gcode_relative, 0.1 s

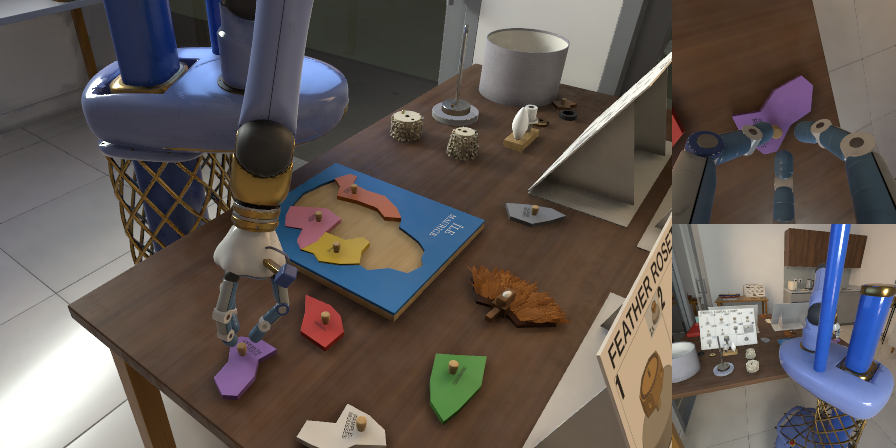R 161 -513 53, -11 -37 -92, -96 -19 19, 23, tips 0 -20 146, 17 10 146, -17 10 146. Base. Camera 369 -1007 602, -13 80 -58, 99 15 0

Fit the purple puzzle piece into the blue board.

G91 G1 X0.0 Y0.0 Z-3.0 A0.0 B0.0 C0.0 S23.5
